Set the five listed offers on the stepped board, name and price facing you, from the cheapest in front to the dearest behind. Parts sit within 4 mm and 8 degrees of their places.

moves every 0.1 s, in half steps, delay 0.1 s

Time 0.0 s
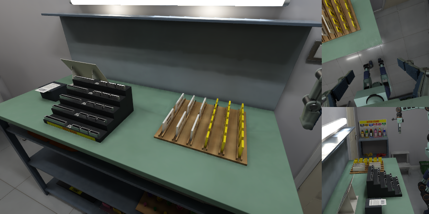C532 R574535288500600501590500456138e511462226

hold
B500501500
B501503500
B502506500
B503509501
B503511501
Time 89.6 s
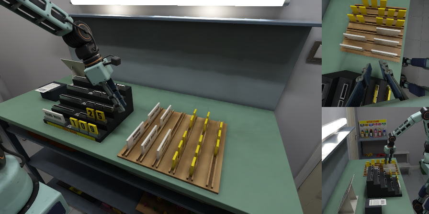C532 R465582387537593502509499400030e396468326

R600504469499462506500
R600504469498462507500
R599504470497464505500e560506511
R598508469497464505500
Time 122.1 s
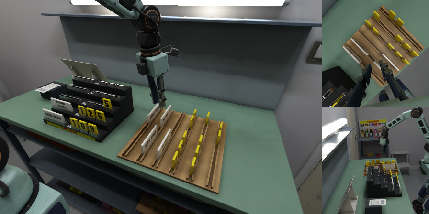C532 R502575381514599510563499423030e427468326

R566526471502464499500
R564530472499464498500
R566536473499462498500
R558546477502464499500
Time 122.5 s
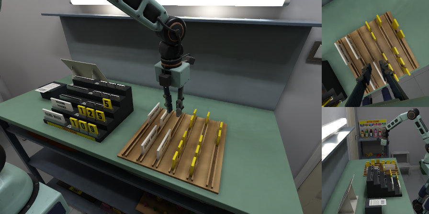C532 R517581375511599513582498443030e438472329

R551554477502470499500
R536554484502478499500
R519546492
R508528497500498497500
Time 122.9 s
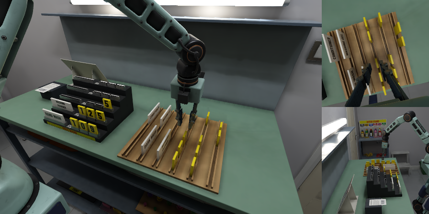C532 R527592370508599515592499461030e450477331

R502512499
hold
hold
hold
R499514498
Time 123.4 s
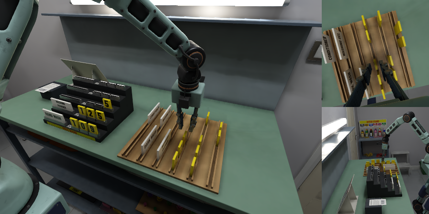C532 R527595370509598515592498461030e452479332

R497532500
R497544500
R500546500
R500536500
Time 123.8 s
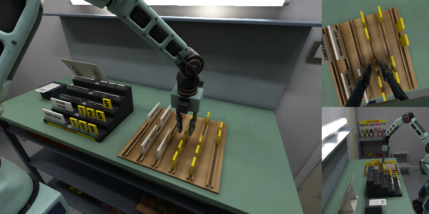C532 R527601370509598515592498461030e454481333

R500524500
hold
hold
R500500500
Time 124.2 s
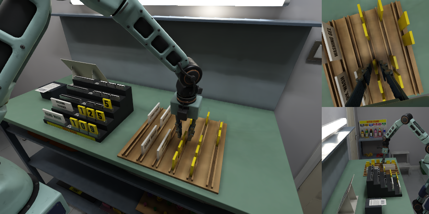C532 R527607370509598515592498461030e456483335

R500500500500500500470
hold
hold
hold
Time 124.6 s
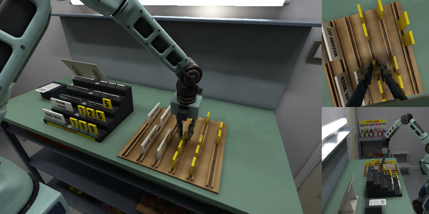C532 R527607370509598515592498461017e456483335

hold
hold
hold
hold
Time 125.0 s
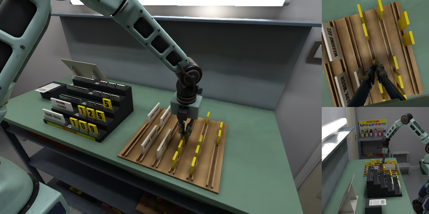C532 R527607370509598515592498461007e456483335

R500490500
R500472500
R494448505498504501500
R483426514498512501500e455474498
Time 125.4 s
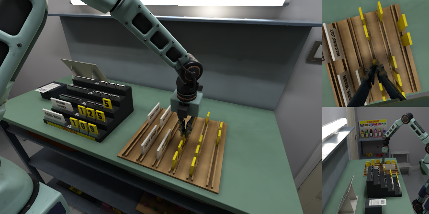C532 R527602370509598515592498460006e455482334

R467418526500522500500e440468499
R452422536500530500500
R443432540498536501500
R435440544498538501500
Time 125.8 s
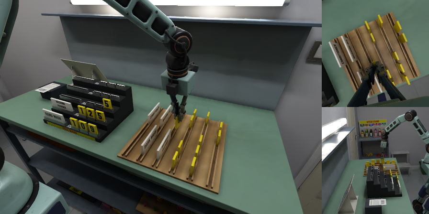C532 R518585377511598513583498444006e443475333

R428446547498538501500
R422450546500538500500
R421456545500538500500
R418462545500536500500
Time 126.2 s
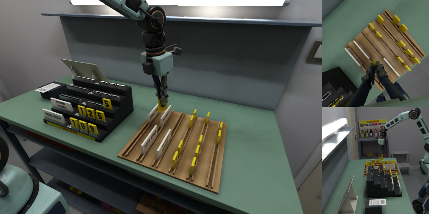C532 R502573387515598510563498423006e429470331

R416466546500538503500
R415468544500538503500
R411474542500538500500
R408480542500538500500
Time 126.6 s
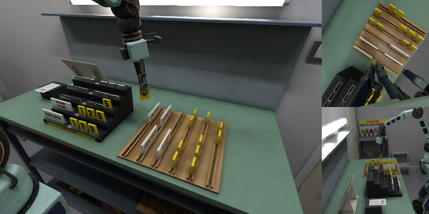C532 R483566397516599506539499408006e420468329

R407484540500538500500
R407488538501538502500e460506511
R405494535501538502500
R404498533500536500500
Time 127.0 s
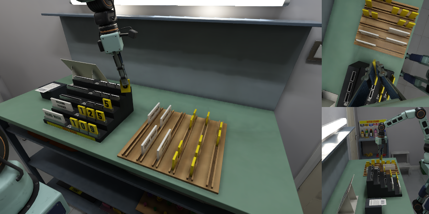C532 R463562406517598502511500401006e411468330

R405506532500536500500
R404514530501538502500
R405526525501538502500
R410538518500536500500
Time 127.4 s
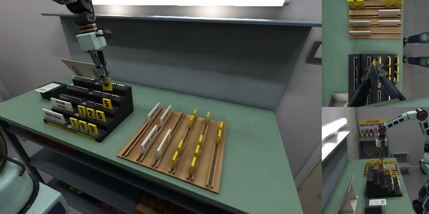C532 R441564413517598497483500401006e403471334

R429550507500532500500
R460560498500526500500
R487558493501516502500
R507544492501506502500
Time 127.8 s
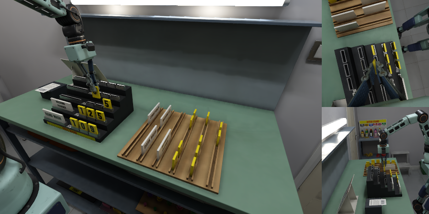C532 R428576414517598493462500408006e395475339

R512528493
R508512497
hold
hold
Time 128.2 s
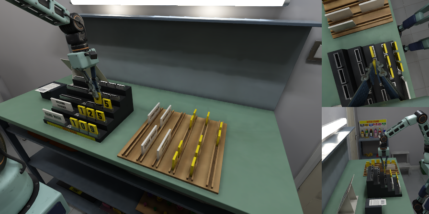C532 R430581413516599493461500408006e395476341

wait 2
R500502500
R500508500
R500512500
R501512502
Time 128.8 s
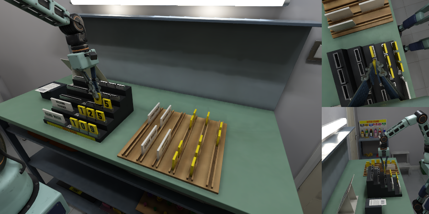C532 R430582413516598493461500408006e395476341

R500510500
R500510500
R499512498
R500512500
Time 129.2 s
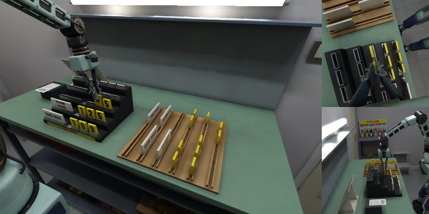C532 R430584413516598493461500408006e395477342

R500512500
R500510500
R500510500
R500506500
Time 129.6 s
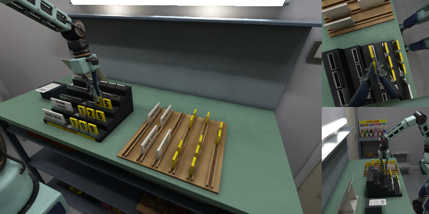C532 R430587413516598493461500408006e394478343

hold
hold
R500502500500502500523
hold
hold
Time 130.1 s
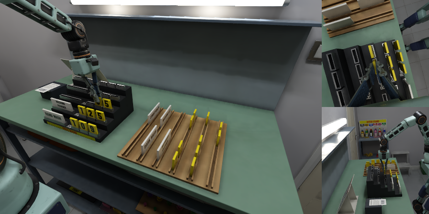C532 R430588413516598493460500408009e394478343

hold
hold
hold
R500490500
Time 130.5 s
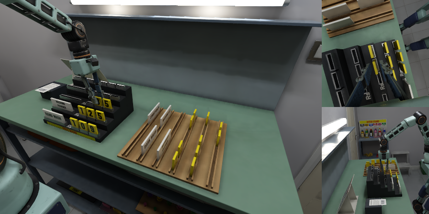C532 R430588413516598493460500408030e394478343

R500470500
R510458497500496500500
R531456491500492500500
R559464481498484501500
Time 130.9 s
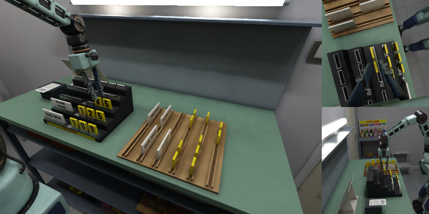C532 R432581412516598494462500408030e395476341

R584474474498472501500
R600486469500464500500
R605494468500462500500
R605500468500462500500
